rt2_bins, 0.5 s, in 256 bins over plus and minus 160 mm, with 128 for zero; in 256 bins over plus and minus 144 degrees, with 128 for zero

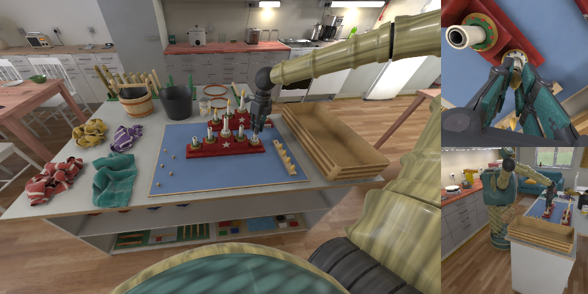R 651 -407 140, 0 0 -100, 27 -96 0, 14. Base. Head -20 43. Camera 128 -30 592, 69 -25 -68, -34 -94 0

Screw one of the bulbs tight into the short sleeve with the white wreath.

0 129 128 120 128 128 131 232 128 128 128 128 128
